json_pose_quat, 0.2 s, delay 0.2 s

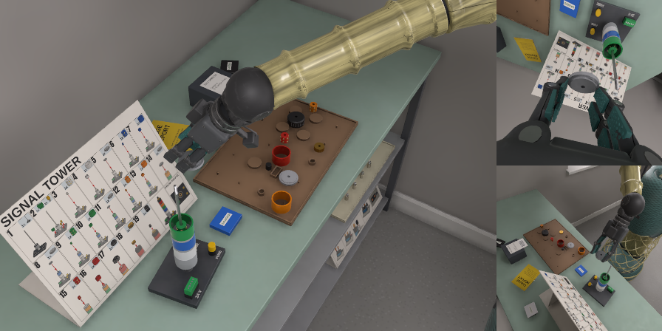R 824 189 340, 59 10 -80, -16 99 1, 47. Base. Camera 307 757 1122, 37 -57 -74, -84 -54 0
{"arm": {"position": [0.824, 0.189, 0.340], "rotation": [0.313, -0.076, 0.946, 0.028], "gripper": 0.047}, "base": [0.000, 0.000, 0.000]}

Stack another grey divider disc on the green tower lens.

{"arm": {"position": [0.818, 0.245, 0.377], "rotation": [0.315, -0.005, 0.949, 0.007], "gripper": 0.039}}
